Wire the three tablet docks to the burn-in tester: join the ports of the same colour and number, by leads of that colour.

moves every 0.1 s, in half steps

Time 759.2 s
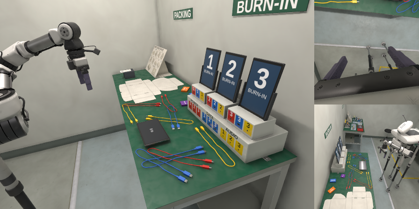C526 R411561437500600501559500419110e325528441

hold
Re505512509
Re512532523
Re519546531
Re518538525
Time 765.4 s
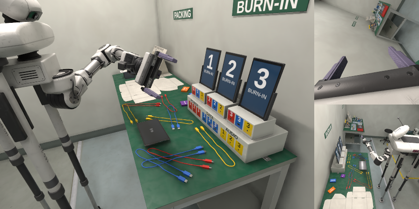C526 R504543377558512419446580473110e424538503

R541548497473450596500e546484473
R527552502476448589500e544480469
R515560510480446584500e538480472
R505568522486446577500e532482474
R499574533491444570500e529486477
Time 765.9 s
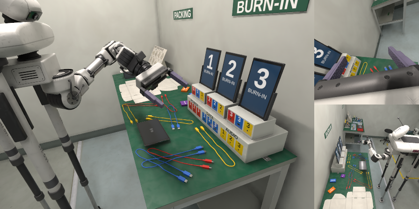C526 R509558380568548445430520431110e434534496

R494578542498444563500e526486478
R488576550501446555500e522490479
R482570553503448549500e518492484
R478562552506450543500e518494484
R475552549509454536500e516492484
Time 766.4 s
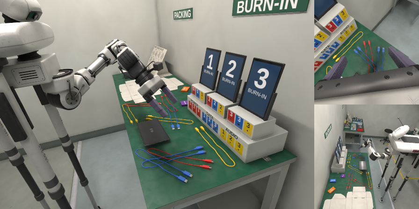C526 R505576393558578476467495406110e440532492

R473544545510460529500e514494486
R474534541508464525500e512496489
R476526535509470520500e510496490
R480520528507476516500e509496489
R484514520505482512500e506496492
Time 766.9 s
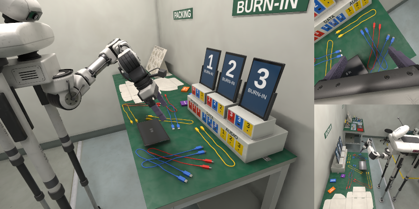C526 R499583402546589496495498400110e442531489

R489508514504488508500e504498495
R494504508503492505500e504498495
R497502503
hold
hold
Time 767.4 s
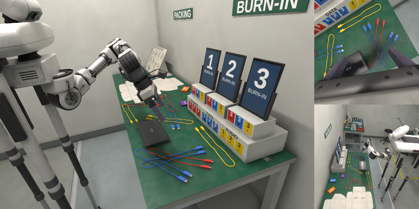C526 R497584403543590500500500400110e443530488

R520508511e509528508
R541518523501496498500e518548510
R562536538501474498500e523542503
R576550547500450497500e530520483
R579558552501426496500e541506466
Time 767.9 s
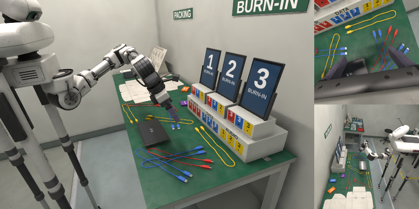C526 R511593412543590511524500403110e448538488

R576560552502410494460e553506451
R571562553504402495460e561516441
R568564553504400495460e562526437
R565566550505400497500e562536434
R560568549505404497500e559548435
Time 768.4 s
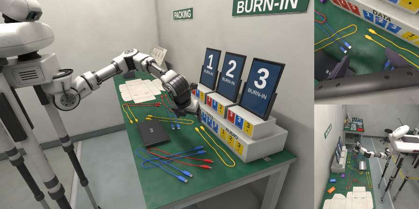C526 R527607424524588541585500448094e463543474

R559572548505414497460e550556443
R553574546505430497460e541560451
R539566537504458498462e525550469
R522554526501484498500e512536489
R511530515e503518500
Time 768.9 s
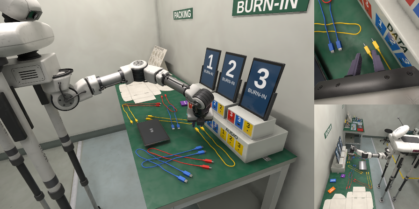C526 R538626435502586550600500496028e471556464

Re499502502
R501500498500500500500
hold
R500500500
R500502503
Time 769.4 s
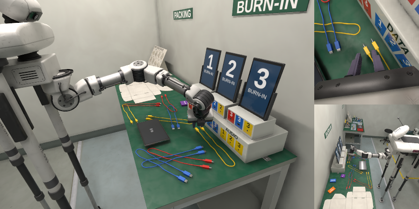C526 R539626435502586550600500496028e471557463

R497514513498508499500
R493528521498514499500
R495528519500512500500
R500520510
R502514504
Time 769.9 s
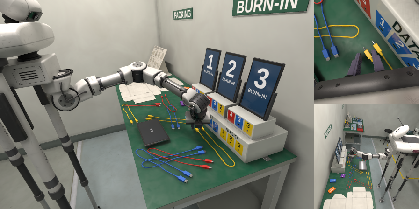C526 R538631439506586550599500488028e470559467

R502514504
R502514504
R500514503
R500514503
R499512502
